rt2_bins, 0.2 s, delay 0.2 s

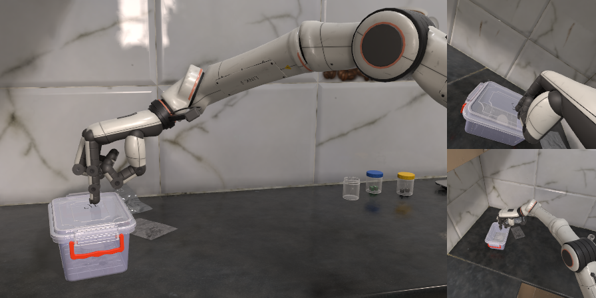R 571 646 116, -12 32 -94, -2 95 32, 0, tips 29 62 114, 24 68 177, 8 62 105, -14 57 94, -31 55 85. Camera -310 578 395, 96 -20 -22, -21 -98 0

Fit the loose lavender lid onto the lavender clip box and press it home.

0 129 128 149 128 128 128 255 128 128 128 128 128 128 128 128 128 128 128 128 128 128 128
